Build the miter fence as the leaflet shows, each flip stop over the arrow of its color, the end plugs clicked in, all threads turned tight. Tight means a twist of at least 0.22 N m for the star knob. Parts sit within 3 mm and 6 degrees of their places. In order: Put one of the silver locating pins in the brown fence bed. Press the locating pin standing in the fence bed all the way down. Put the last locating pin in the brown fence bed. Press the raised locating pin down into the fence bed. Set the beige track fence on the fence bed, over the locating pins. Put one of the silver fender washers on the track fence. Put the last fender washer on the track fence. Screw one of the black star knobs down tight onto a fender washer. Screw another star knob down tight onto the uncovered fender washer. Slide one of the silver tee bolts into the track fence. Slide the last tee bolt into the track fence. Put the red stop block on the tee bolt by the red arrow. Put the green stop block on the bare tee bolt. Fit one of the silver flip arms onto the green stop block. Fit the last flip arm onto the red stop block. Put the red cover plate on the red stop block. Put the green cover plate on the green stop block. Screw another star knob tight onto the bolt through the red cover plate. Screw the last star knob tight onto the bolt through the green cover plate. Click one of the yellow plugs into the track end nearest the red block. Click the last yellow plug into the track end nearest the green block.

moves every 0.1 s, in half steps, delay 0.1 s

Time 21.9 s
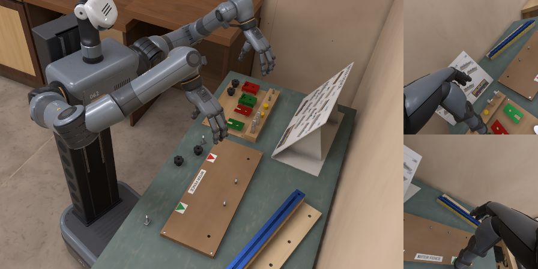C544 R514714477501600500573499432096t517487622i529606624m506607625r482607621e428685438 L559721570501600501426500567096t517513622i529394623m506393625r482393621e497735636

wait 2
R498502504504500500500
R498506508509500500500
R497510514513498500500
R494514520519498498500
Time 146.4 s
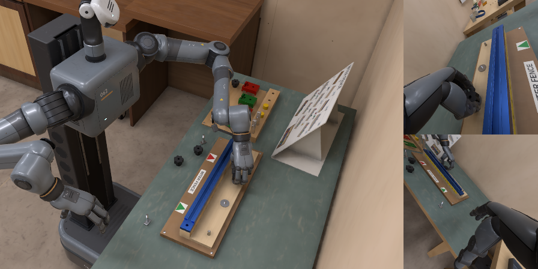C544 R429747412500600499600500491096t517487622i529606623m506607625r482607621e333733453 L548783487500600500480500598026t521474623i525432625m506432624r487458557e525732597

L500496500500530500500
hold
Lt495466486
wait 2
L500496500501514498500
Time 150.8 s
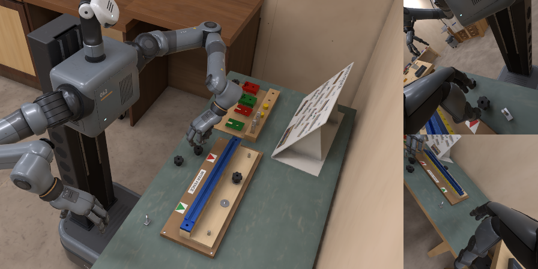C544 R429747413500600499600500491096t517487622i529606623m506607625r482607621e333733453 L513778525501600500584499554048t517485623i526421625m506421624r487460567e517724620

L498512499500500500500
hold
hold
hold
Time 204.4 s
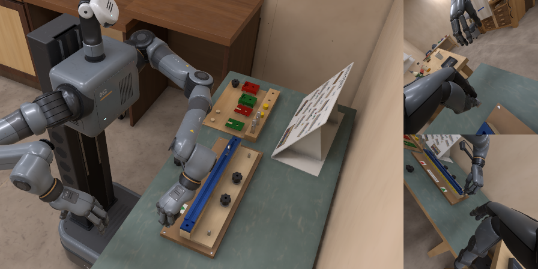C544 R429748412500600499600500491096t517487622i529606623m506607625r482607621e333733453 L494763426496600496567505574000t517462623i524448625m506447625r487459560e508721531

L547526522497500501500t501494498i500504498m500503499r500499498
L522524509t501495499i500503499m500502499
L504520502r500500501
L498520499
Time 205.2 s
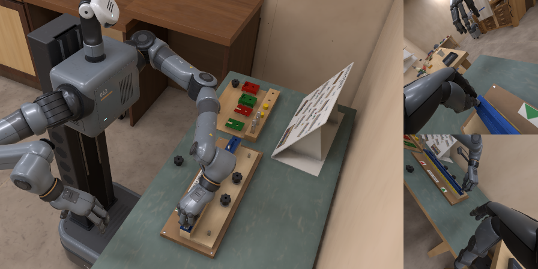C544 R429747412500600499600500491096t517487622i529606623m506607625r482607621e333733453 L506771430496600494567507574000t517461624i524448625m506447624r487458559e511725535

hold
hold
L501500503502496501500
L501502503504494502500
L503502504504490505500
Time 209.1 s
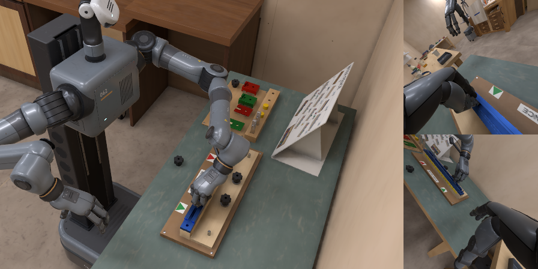C544 R429747412500600499600500491096t517487622i529606623m506607625r482607621e333733453 L514772451492600500569506572000t517462623i524448625m506446624r487459560e521727552

Lt500508500i501489500m500491500r500501505
hold
Lr500500501
Lm500499501
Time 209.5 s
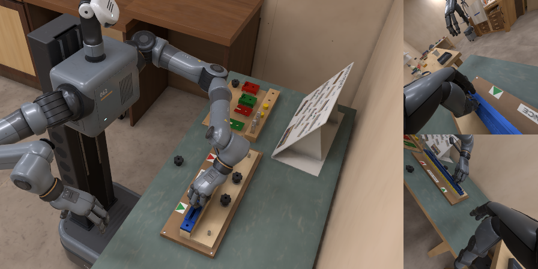C544 R429747412500600499600500491096t517487622i529606623m506607625r482607621e333733453 L514772451492600500569506572017t517470623i525436625m506436624r487460566e521727552

Li500501500
Li500501500
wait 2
L502474501t500506500i501494500m500495499
L504446505t500512500i501488500m500489499
L518436523500498500500t500517500i502484500m500484500
L536444543500496500500t500517500i502483500m500483500e519470541
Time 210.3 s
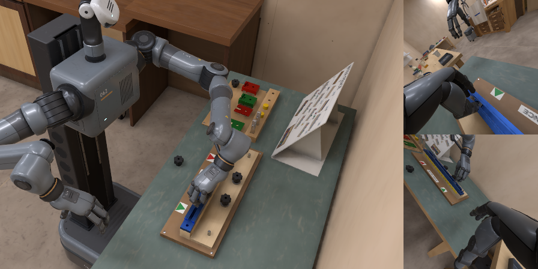C544 R429747412500600499600500491096t517487622i529606623m506607625r482607621e333733453 L515767451492600500569506572027t517475623i525432625m506432624r487460567e521725552

L556464565500496500500i501489500
L568486578501496498500m500494500
L572498582501494498500
L572500582500494500500
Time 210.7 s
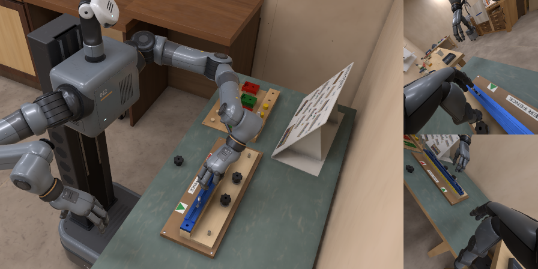C544 R429747412500600499600500491096t517487622i529606623m506607625r482607621e333734453 L525759464493600499567505574059t517491623i527416625m506415624r487460567e526721564

L568500582500496500500e509496565
L566498586501496498500
L563498587501494498500
L562500588503494499500
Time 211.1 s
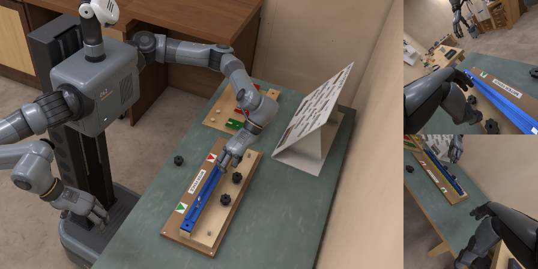C544 R429747412500600499600500491096t517487622i529606623m506607625r482607621e333733453 L541758482495600498564505576060t517491623i527415625m506415625r487460567e528721579

L560500589503496499500
L559500591501496498500e493490562
L555500594501494498500
L552498595501494498500
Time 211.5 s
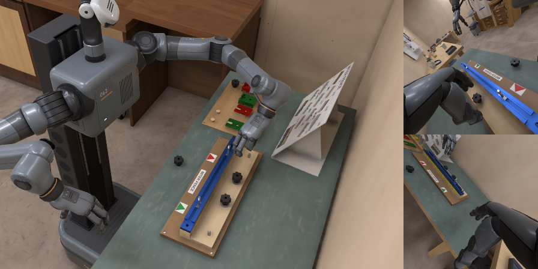C544 R429748412500600499600500491096t517487622i529606623m506607625r482607621e333733453 L554758502496600499561504579060t517491623i527415625m506415625r487460567e527721593

L547500596502494501500
L543500599502494501500
L540500602501494498500e480486555
L536500604501494498500e478484556
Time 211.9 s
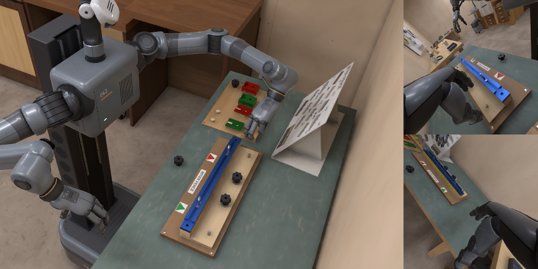C544 R429747412500600499600500491096t517487622i529606623m506607625r482607621e333734453 L564758524496600499558503582060t517491623i527415625m506415625r487460567e524720605

L529500605501496498500e478484552
L525500605501496498500e477484549
L522500606503494499500e473482547
L518500608502494501500
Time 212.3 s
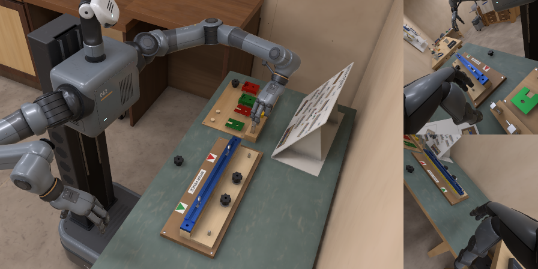C544 R429747412500600499600500491096t517487622i529606623m506607625r482607621e333734453 L571758547498600499554501584060t517491623i527415625m506415625r487460567e519716618

L514500608500494500500
L511500609501494498500
L507500609501494498500
L502500609500494500500
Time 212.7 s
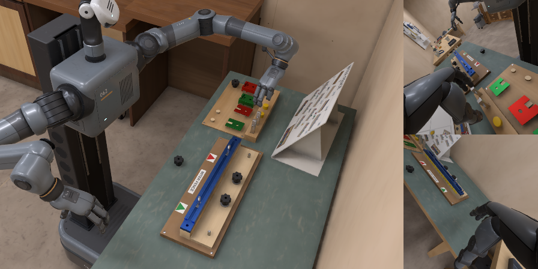C544 R429747412500600499600500491096t517487622i529606623m506607625r482607621e333733453 L574758571499600500550500586060t517491623i527415625m506415625r487460567e512712628

L499502610500494500500
L498504609
L498510609503496499500
L496518608503494499500
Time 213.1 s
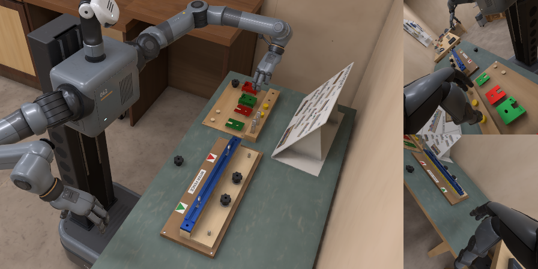C544 R429747412500600499600500491096t517487622i529606623m506607625r482607621e333733453 L574758595501600500547500588060t517491623i527415625m506415625r487460567e505708635

L494528603500494500500
L492542597500496500500
L492564581500496500500e495504504
L495578563
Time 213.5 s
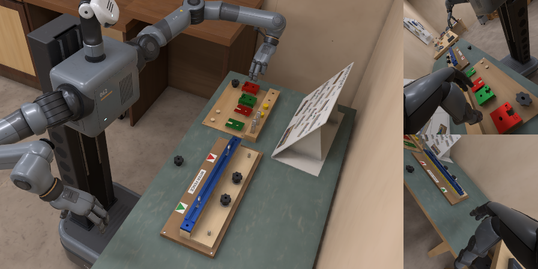C544 R429747412500600499600500491096t517487622i529606623m506607625r482607621e333733453 L572763618501600500544499590060t517491623i527415625m506415625r487460567e501706638

L498574535501498498500
L497562514
L498532504
hold
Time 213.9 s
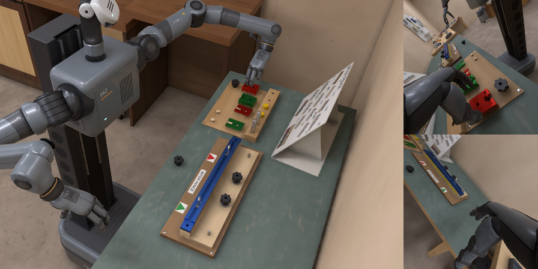C544 R429747412500600499600500491096t517487622i529606623m506607625r482607621e333733453 L572779628502600500542499591060t517491623i527415625m506415625r487460567e501710638

L501500498
hold
L500500500
hold
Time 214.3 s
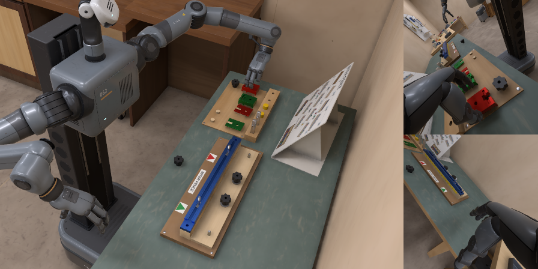C544 R429747412500600499600500491096t517487622i529606623m506607625r482607621e333733453 L572780628502600501542498591060t517491623i527415625m506415625r487460567e502711638

L500502500
L498516499
L498532499502500501500
L500538500
L500536500
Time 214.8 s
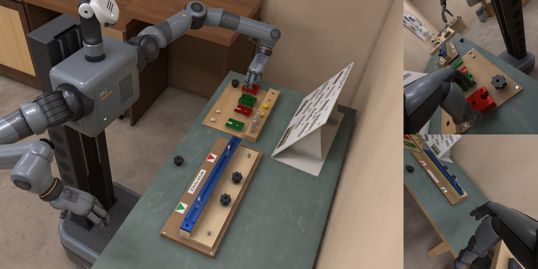C544 R429747412500600499600500491096t517487622i529606623m506607625r482607621e333733453 L571784628502600501542498591060t517491623i527415625m506415625r487460567e502712638

L501522498
hold
hold
hold
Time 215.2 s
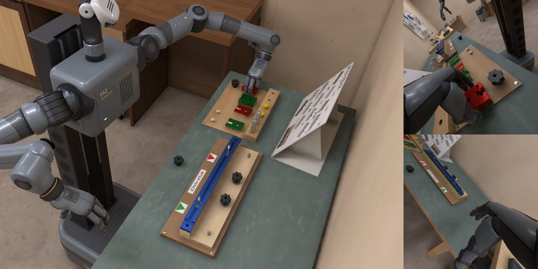C544 R429747412500600499600500491096t517487622i529606623m506607625r482607621e333733453 L572789628502600502542498591060t517491623i527415625m506415625r487460567e503715637

Lt500495500i500503500m500503500
Lt500493500i500505500m500505500
Lm500505500
Lt500495500i500505500m500505500
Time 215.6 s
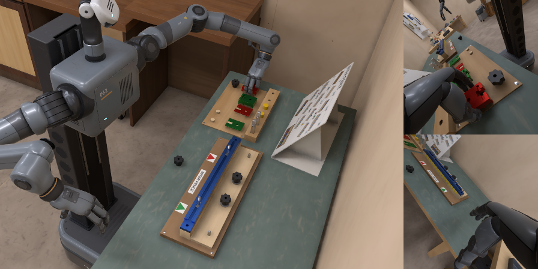C544 R429747412500600499600500491096t517487622i529606623m506607625r482607621e333733453 L572789628502600502542498591052t517487623i527419625m506418625r487460567e503715637

Lt500501500i500505500m500505500
Li500505500m500505500
Lt500496500i500501500m500501500
Lt501484499i500504500m500504499r500500498
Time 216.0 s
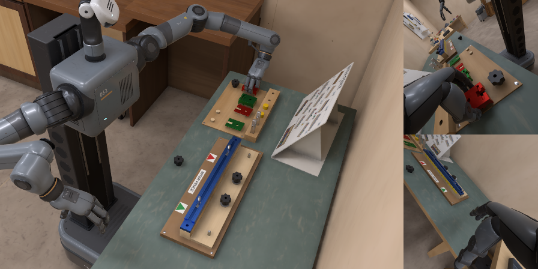C544 R429747412500600499600500491096t517487622i529606623m506607625r482607621e333733453 L572789628502600502542498591048t517488623i526423625m506423625r487460567e503715637

Lt502475496i500507499m500507498r500500497
Lt502475495i499510498m500510497
L498496499t502475495i499513498m500513497r500500497
L500474500t502476495i499514498r500500497
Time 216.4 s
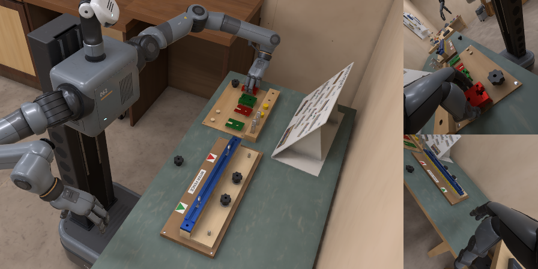C544 R429747412500600499600500491096t517487622i529606623m506607625r482607621e333733453 L572789628502600502542498591045t517483624i526422625m506422625r487460564e503715637

L500444500
L497416489500498500500r500500497
L491402473
L484404453
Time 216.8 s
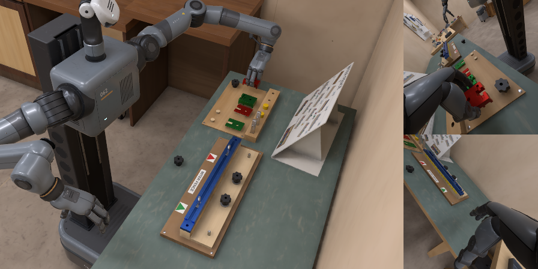C544 R429747412500600499600500491096t517487622i529606623m506607625r482607621e333733453 L571775626502600502542498591045t517483624i526422625m506422625r487460560e501710638

L479418433r500499498
L475438417
L472454407
L469468399r500499498
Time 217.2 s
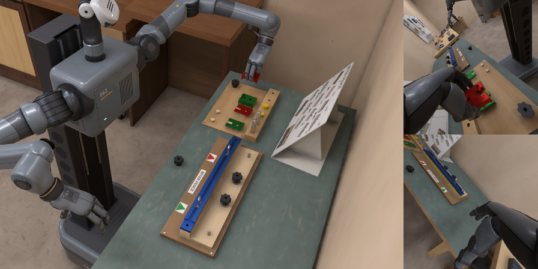C544 R429747412500600499600500491096t517487622i529606623m506607625r482607621e333733453 L567759610502600502542498591045t517483624i526422625m506422625r487459558e495700640

L467478398499498502500
L468486396
L469492394
L468496396
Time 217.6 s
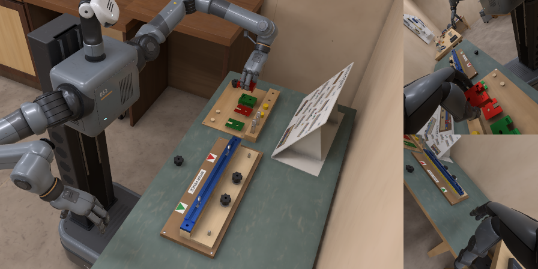C544 R429747412500600499600500491096t517487622i529606623m506607625r482607621e333733453 L560756587501600502541498591045t517483624i526422625m506422625r487458557e493696640

L468498396
L469498394
L469500394
L467498393498498499500e535528480
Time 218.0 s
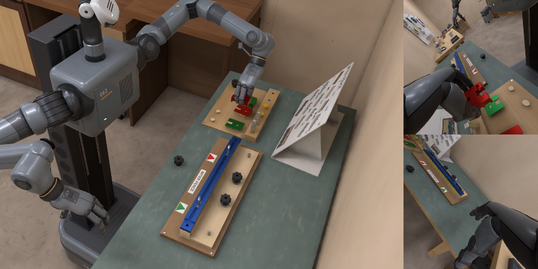C544 R429747412500600499600500491096t517487622i529606623m506607625r482607621e333733453 L553756564501600501541499591045t517483624i526422625m506422625r487458557e498700639

L468500396e538528475
L468498396e544534467
L469498394e549536458
L469498394
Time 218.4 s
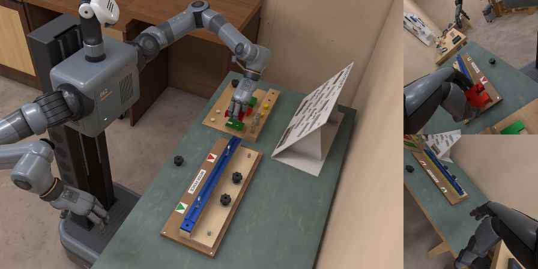C544 R429747412500600499600500491096t517487622i529606623m506607625r482607621e333733453 L546756540500600501540499592045t517483624i526422625m506422625r487458557e507708633

L468500396
L467504398
L472508407498498499500
L481516436
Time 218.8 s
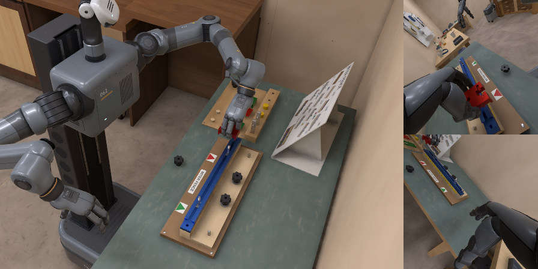C544 R429747412500600499600500491096t517487622i529606623m506607625r482607621e333733453 L540757517500600500540500592045t517483624i526422625m506422625r487458557e517716620

L491522470
L497524492498500499500
L498520499
L501512503
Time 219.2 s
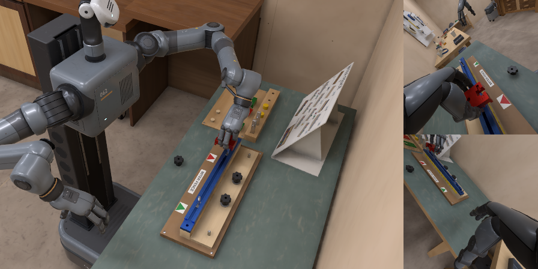C544 R429747412500600499600500491096t517487622i529606623m506607625r482607621e333733453 L538762511500600500539500592045t517483624i526422625m506422625r487458557e521720614

hold
L500498500
hold
hold
hold
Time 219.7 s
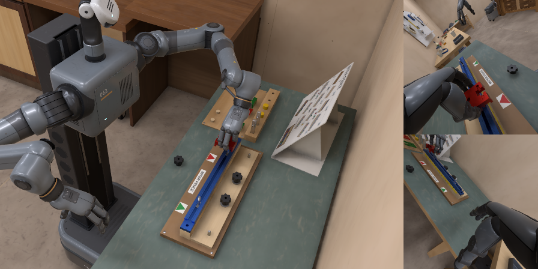C544 R429747412500600499600500491096t517487622i529606623m506607625r482607621e333733453 L538763511500600499539500592045t517483624i526422625m506422625r487458557e520721614

L502500501
L502500501501500498500
L502500501
hold
hold
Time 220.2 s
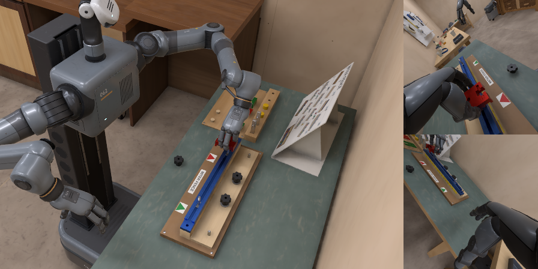C544 R429747412500600499600500491096t517487622i529606623m506607625r482607621e333733453 L538763511501600500539500592045t517483624i526422625m506422625r487458557e521721614

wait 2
L500500500500502500500
hold
L500502500499502502500
L500506500
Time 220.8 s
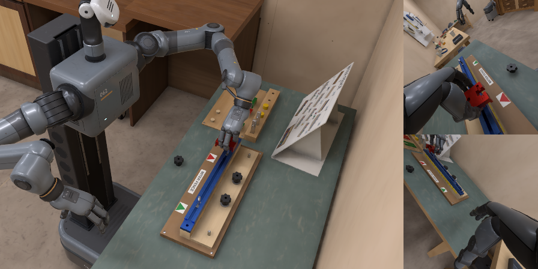C544 R429747412500600499600500491096t517487622i529606623m506607625r482607621e333733453 L538763511501600500540500592045t517483624i526422625m506422625r487458557e521721614

L500508500
L500508500
hold
hold
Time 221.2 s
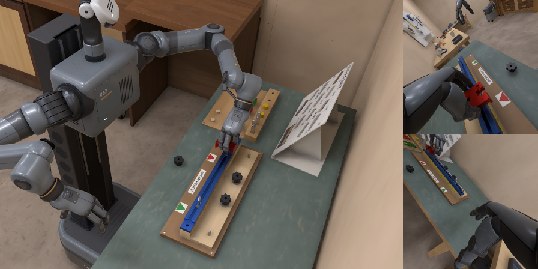C544 R429747412500600499600500491096t517487622i529606623m506607625r482607621e333733453 L538765511500600500540500591045t517483624i526422625m506422625r487458557e521722614

L498500499
hold
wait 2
L499514502
L499528502e499500502
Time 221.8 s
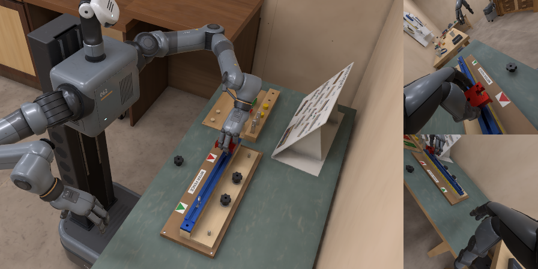C544 R429747412500600499600500491096t517487622i529606623m506607625r482607621e333733453 L538765511500600499540500591045t517483624i526422625m506422625r487458557e521722614

L499530502e499500502
L500520500e500504500
L500516500501500498500e500506500
L500514500e500506500
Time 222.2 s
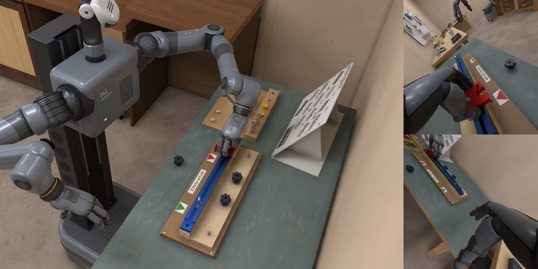C544 R429748412500600499600500491096t517487622i529606623m506607625r482607621e333734453 L538772511500600500540500591045t517483624i526422625m506422625r487458557e520723614

Le500504500
L500502500
hold
hold
Lt502481497i499510499m500509498r500499500
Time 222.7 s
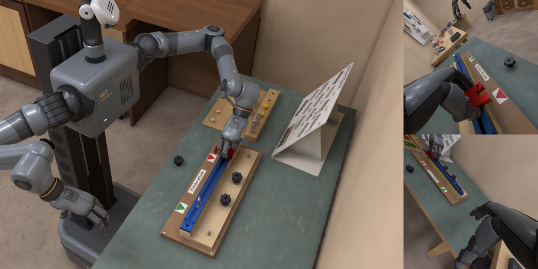C544 R429747412500600499600500491096t517487622i529606623m506607625r482607621e333734452 L538773511501600500540499591045t517483624i526422625m506422625r487458557e521724614

Lt501494499i500503499m500503499
Lt500501500i500499500m500499500r500501500
Lt500501500i500499500m500499500r500501500
Lt500501500i500498500m500498500
Lt500502500i500498500m500498500
Lt500506500i501495500m500494500r500500502
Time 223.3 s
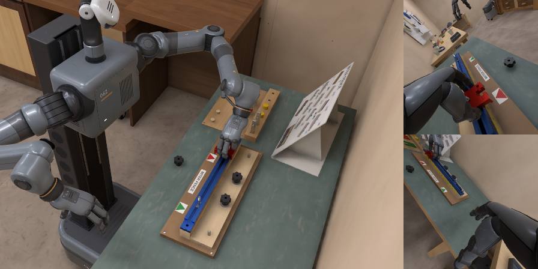C544 R429747412500600499600500491096t517487622i529606623m506607625r482607621e333734452 L538773511501600500540499591049t517486624i527420625m506420625r487458557e521724614

Lt500507500i500495500r500501505
Lt500504500r500501507
Lm500499500r500501506
Lr500500505
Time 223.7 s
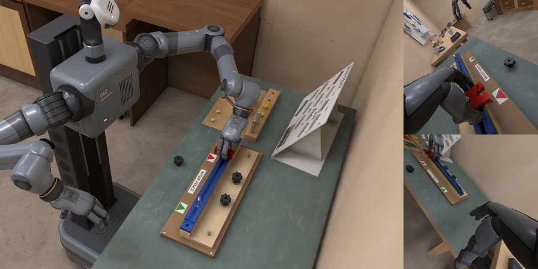C544 R429747412500600499600500491096t517487622i529606623m506607625r482607621e333734452 L538773511501600500540499591060t516492624i527415625m506415625r487460562e521724614

hold
Lr500500502
hold
hold
L499474502
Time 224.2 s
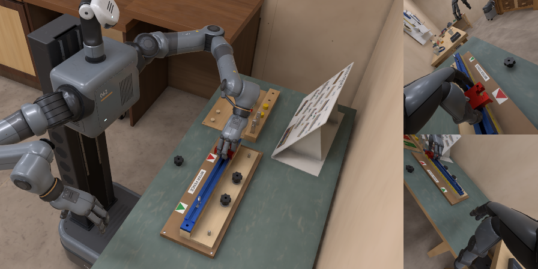C544 R429747412500600499600500491096t517487622i529606623m506607625r482607621e333734452 L538773511501600500540499591060t516492624i527415625m506415625r487460566e521724614

L503446504
L523434516
L547438531
L568460547
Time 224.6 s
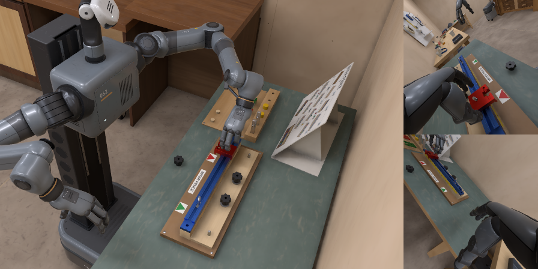C544 R429747412500600499600500491096t517487622i529606623m506607625r482607621e333734452 L542762513501600500540500591060t516491624i527415625m506415625r487460566e520720615

L585486557
L589498566502502501500e499496506
L588500570e501492503
L580500575
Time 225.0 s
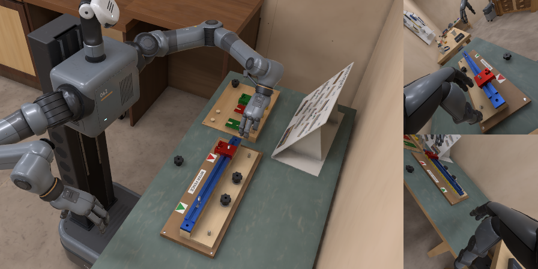C544 R429747412500600499600500491096t517487622i529606623m506607625r482607621e333734453 L559758527501600500541500591060t516492624i527415625m506415625r487460566e520719616

L570500581
L562500588
L553500597
L537498602
